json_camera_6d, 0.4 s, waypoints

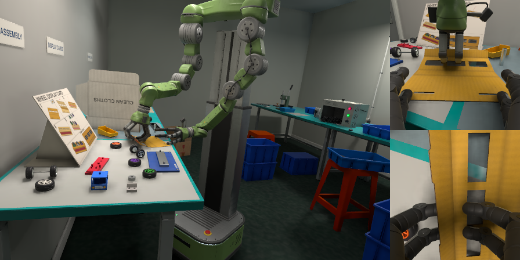R -301 53 1200, -30 95 8, 79 20 58, 20, tips 18 -19 131, 18 17 130, -18 17 130, -18 -19 131. L -174 34 1292, -84 12 -53, -54 -24 81, 126, tips 18 74 147, 18 -74 147, -18 -74 147, -18 74 146. Base. Camera 1159, 9 -97 -22
{"right": {"position": [-0.301, 0.053, 1.200], "rotation": [-0.535, -0.236, 0.811, 0.791, 0.197, 0.579], "gripper": 0.020, "thumb": [0.018, -0.019, 0.131], "index": [0.018, 0.017, 0.130], "middle": [-0.018, 0.017, 0.130], "ring": [-0.018, -0.019, 0.131]}, "left": {"position": [-0.174, 0.034, 1.292], "rotation": [0.026, -0.964, -0.264, -0.541, -0.235, 0.808], "gripper": 0.126, "thumb": [0.018, 0.074, 0.147], "index": [0.018, -0.074, 0.147], "middle": [-0.018, -0.074, 0.147], "ring": [-0.018, 0.074, 0.146]}, "base": [0.000, 0.000, 0.000]}

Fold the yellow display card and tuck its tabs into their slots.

{"right": {"position": [-0.286, 0.050, 1.211], "rotation": [-0.536, -0.232, 0.812, 0.700, 0.415, 0.581], "gripper": 0.020, "thumb": [0.018, -0.018, 0.131], "index": [0.018, 0.018, 0.131], "middle": [-0.018, 0.018, 0.131], "ring": [-0.018, -0.018, 0.130]}, "left": {"position": [-0.173, 0.040, 1.292], "rotation": [0.028, -0.964, -0.266, -0.543, -0.238, 0.805], "gripper": 0.126, "thumb": [0.018, 0.074, 0.147], "index": [0.018, -0.074, 0.147], "middle": [-0.018, -0.072, 0.147], "ring": [-0.018, 0.074, 0.147]}, "base": [0.000, 0.000, 0.000]}
